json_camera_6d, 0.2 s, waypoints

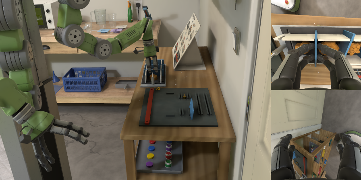R -205 181 856, 65 70 30, -76 59 26, 126, tips 18 -74 147, 18 74 147, -18 74 147, -18 -74 147. L 102 -113 1628, 18 90 40, 11 -43 90, 4, tips 18 10 146, 18 -10 146, -18 -10 146, -18 10 146. Base. Camera 640, -6 -90 -42
{"right": {"position": [-0.205, 0.181, 0.856], "rotation": [-0.006, 0.402, -0.916, -0.761, 0.593, 0.265], "gripper": 0.126, "thumb": [0.018, -0.074, 0.147], "index": [0.018, 0.074, 0.147], "middle": [-0.018, 0.074, 0.147], "ring": [-0.018, -0.074, 0.147]}, "left": {"position": [0.102, -0.113, 1.628], "rotation": [-0.977, 0.120, 0.176, 0.110, -0.425, 0.898], "gripper": 0.004, "thumb": [0.018, 0.010, 0.146], "index": [0.018, -0.010, 0.146], "middle": [-0.018, -0.010, 0.146], "ring": [-0.018, 0.010, 0.146]}, "base": [0.000, 0.000, 0.000]}

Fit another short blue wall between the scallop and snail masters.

{"right": {"position": [-0.205, 0.181, 0.856], "rotation": [-0.006, 0.401, -0.916, -0.760, 0.593, 0.265], "gripper": 0.126, "thumb": [0.018, -0.074, 0.147], "index": [0.018, 0.074, 0.147], "middle": [-0.018, 0.074, 0.147], "ring": [-0.018, -0.074, 0.147]}, "left": {"position": [0.102, -0.113, 1.628], "rotation": [-0.977, 0.120, 0.176, 0.110, -0.425, 0.898], "gripper": 0.013, "thumb": [0.018, 0.017, 0.146], "index": [0.018, -0.017, 0.146], "middle": [-0.018, -0.017, 0.146], "ring": [-0.018, 0.017, 0.146]}, "base": [0.000, 0.000, 0.000]}
